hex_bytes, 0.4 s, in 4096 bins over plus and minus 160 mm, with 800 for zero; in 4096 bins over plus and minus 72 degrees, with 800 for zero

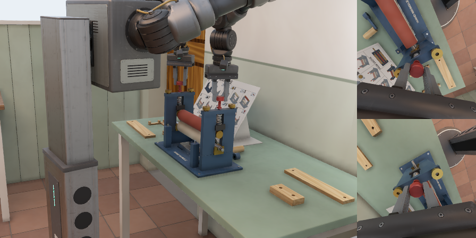R 159 300 1372, 0 100 0, -98 0 -19, 30. L 16 298 1658, 0 100 0, -96 0 29, 31. Base. Camera 582, 1 27 96, 100 -3 0

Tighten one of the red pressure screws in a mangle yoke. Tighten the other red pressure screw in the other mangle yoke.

7FA8058057FC7FCAD69617FE801806801802ADDA1B800800800
